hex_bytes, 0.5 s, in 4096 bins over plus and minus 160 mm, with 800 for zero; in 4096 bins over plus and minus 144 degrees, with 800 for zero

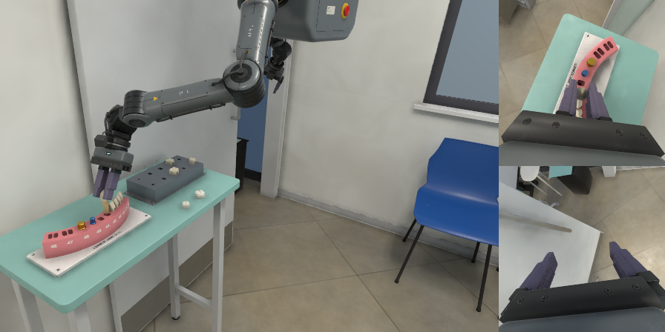R 99 364 1714, -26 84 48, 93 35 -10, 94. L -365 489 825, -17 84 -51, -95 0 32, 20. Base. Camera 618, 2 42 91, 100 -6 0

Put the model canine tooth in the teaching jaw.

8008008008008008000006F47FF9A1800800800FEB800800800
